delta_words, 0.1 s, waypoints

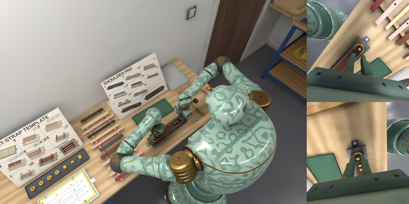R 155 1219 684, 0 100 -1, 61 0 -79, 19. L -21 1178 546, 1 100 -1, -93 1 38, 18. Base. Camera 1277, -2 84 55, 100 3 0

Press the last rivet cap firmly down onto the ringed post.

R down 11 tipaway 0 L right 0 tipaway 0 B500500500
